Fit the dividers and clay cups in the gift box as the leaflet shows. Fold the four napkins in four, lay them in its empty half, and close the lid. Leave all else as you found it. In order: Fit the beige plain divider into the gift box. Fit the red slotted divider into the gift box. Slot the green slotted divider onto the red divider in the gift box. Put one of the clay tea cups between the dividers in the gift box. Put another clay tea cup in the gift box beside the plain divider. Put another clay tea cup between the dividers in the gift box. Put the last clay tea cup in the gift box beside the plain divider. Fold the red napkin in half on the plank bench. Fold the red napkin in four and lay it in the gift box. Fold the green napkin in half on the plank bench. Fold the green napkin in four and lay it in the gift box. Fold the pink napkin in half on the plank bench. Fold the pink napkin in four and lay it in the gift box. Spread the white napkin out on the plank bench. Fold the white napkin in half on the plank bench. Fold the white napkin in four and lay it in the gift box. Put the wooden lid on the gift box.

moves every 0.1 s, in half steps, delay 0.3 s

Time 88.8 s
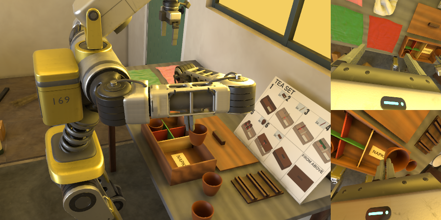C533 R534669479518598492590481461005e553597416 L513621573500600500537500407110e440561573

R471506565
R477512552
R483516539
R491524524
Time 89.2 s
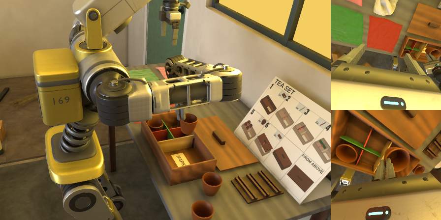C533 R527670495517598492590481461005e548599434 L513621573500600500537500407110e440561573

R496530515
R497528510
R496522507
R496516505
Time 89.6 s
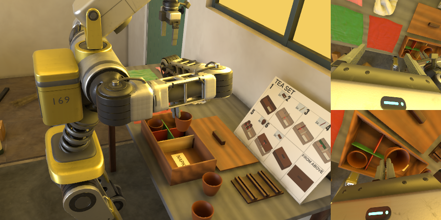C533 R524674503517598492590481461005e544603443 L512621573500600500537500407110e440561573

R499510504
hold
hold
R500500500
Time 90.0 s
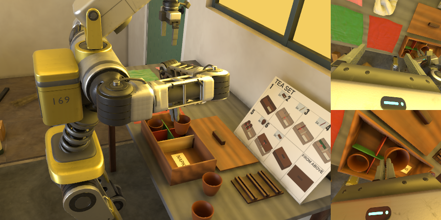C533 R523679504517598492590481461005e543606445 L513621573500600500537500407110e440561573

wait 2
R500502500
R500504500
R500510500
R500514500
R500516500
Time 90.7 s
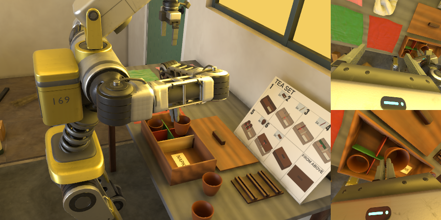C533 R523680505517598492590481461005e543606446 L513621573500600500537500407110e440561573

R500518500
R502520501
R502520501
R500518500
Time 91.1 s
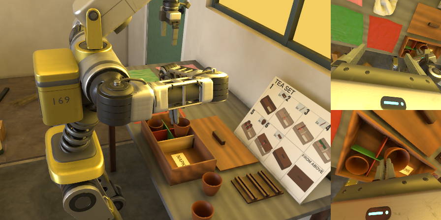C533 R523683505517598492590481461005e543608446 L513621573500600500537500407110e440561573

R500518500
R500518500502502499500
R500518500
R500514500500500500500
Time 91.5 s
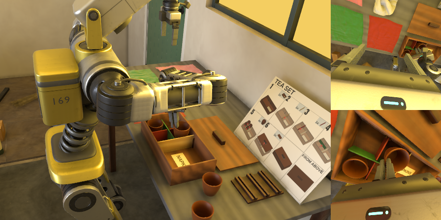C533 R524688505517598492590481461005e542611446 L513621573500600500537500407110e440561573

R501512502
R502510501
R500508500
R500506500
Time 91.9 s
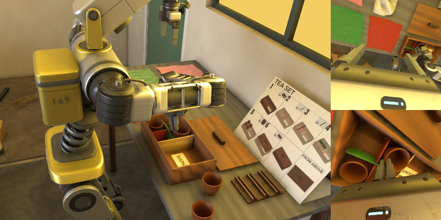C533 R524691505518598493590481461005e542613446 L513621573500600500537500407110e440561573

R500506500
hold
hold
R501504498
